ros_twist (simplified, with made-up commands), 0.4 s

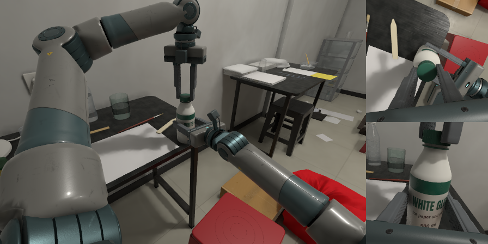R 517 551 78, 13 98 -16, 99 -13 1, 66. L 513 538 191, 1 0 -100, 50 -86 1, 40. Camera 112 72 438, 56 66 -50, 77 -64 0

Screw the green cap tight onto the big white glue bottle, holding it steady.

right_twist: {linear: {x: 0.001, y: 0.001, z: -0.001}, angular: {x: 0.00, y: 0.00, z: -0.01}}
right_gripper: {position: 0.102}
left_twist: {linear: {x: -0.001, y: 0.000, z: 0.000}, angular: {x: 0.01, y: -0.01, z: -0.01}}
left_gripper: {position: 0.076}
